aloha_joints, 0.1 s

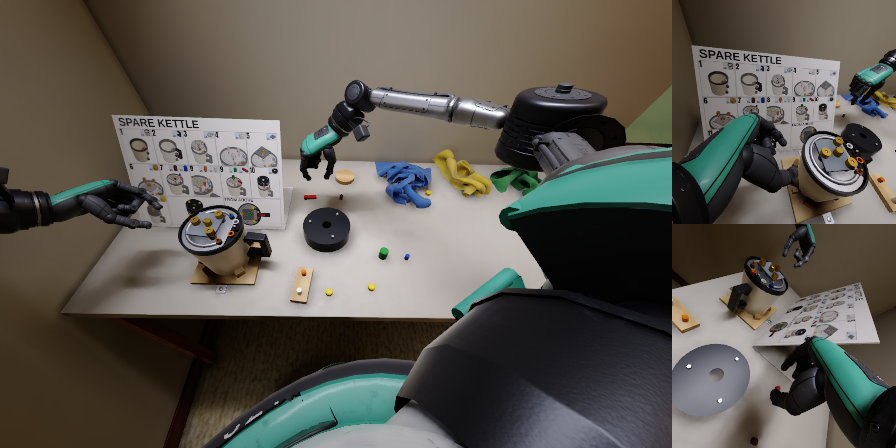R joints 82 59 -89 78 118 -57 -59, 541 -278 151, 0 0 -100, 41 91 0, 20, tips 15 23 124, 15 71 125, 6 44 74, -10 40 66, -22 39 59. L joints 59 38 -54 67 110 -60 -7, 575 109 181, -34 -62 -70, -87 49 -1, 22, tips 15 -21 124, 15 -72 125, 6 -43 74, -10 -40 66, -21 -39 60. Torso joints 316. Base. Head -32 48. Camera 91 -42 567, 52 -35 -78, -53 -85 3
[1.030, 0.660, -0.938, 1.173, 1.916, -1.048, -0.114, 0.22, 0.015, -0.021, 0.124, 0.015, -0.072, 0.125, 0.006, -0.043, 0.074, -0.010, -0.040, 0.066, -0.021, -0.039, 0.060, 1.435, 1.033, -1.561, 1.360, 2.053, -1.002, -1.025, 0.20, 0.015, 0.023, 0.124, 0.015, 0.071, 0.125, 0.006, 0.044, 0.074, -0.010, 0.040, 0.066, -0.022, 0.039, 0.059, 0.316, 0.000, 0.000, 0.000, -0.558, 0.838]

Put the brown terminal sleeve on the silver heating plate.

[1.031, 0.660, -0.938, 1.172, 1.917, -1.048, -0.115, 0.23, 0.016, -0.021, 0.124, 0.015, -0.072, 0.125, 0.006, -0.044, 0.074, -0.010, -0.040, 0.066, -0.021, -0.039, 0.060, 1.348, 1.013, -1.535, 1.214, 2.099, -0.989, -1.150, 0.22, 0.015, 0.022, 0.125, 0.015, 0.073, 0.125, 0.006, 0.044, 0.075, -0.011, 0.040, 0.066, -0.022, 0.039, 0.059, 0.316, 0.000, 0.000, 0.000, -0.558, 0.838]
